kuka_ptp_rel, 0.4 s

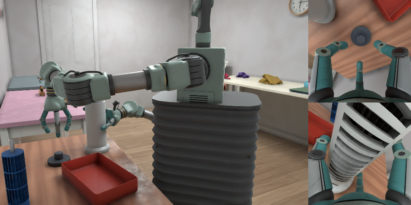R joints 20 15 -32 106 -128 46 -138, 515 65 862, 46 87 -14, 88 -47 0, 142, tips 0 -82 146, 71 42 146, -71 42 147. L joints 81 35 -76 79 -139 118 132, 583 237 882, 0 0 -100, -64 77 0, 70, tips 0 47 147, 36 -20 147, -36 -21 147. Torso joints 314. Base. Camera -80 1092 1224, 27 -94 -22, -96 -28 0

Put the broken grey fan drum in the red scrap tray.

L: PTP_REL {A1 10.55, A2 -1.86, A3 -1.12, A4 1.59, A5 1.61, A6 10.27, A7 -3.86}
L: GRIP(45.8)
L: SET_thumb({thumb_x 0.0, thumb_y -12.2, thumb_z 0.0})
L: SET_index({index_x -5.1, index_y 2.9, index_z 0.1})
L: SET_middle({middle_x 4.6, middle_y 3.1, middle_z 0.1})
